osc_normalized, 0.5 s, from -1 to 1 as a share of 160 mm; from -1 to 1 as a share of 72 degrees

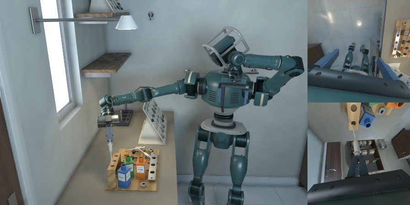R 654 -488 1078, 59 38 -71, -54 84 -1, 6. L 411 68 1261, 0 0 -100, 0 -100 0, 110. Base. Camera 1659 134 1683, -88 -34 -34, -35 94 -1

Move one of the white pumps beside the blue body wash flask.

[0.013, 0.015, -0.059, 0.010, -0.003, -0.001, 0.99, 0.000, 0.000, 0.000, 0.000, 0.000, 0.000, -1.00, 0.000, 0.000, 0.000]
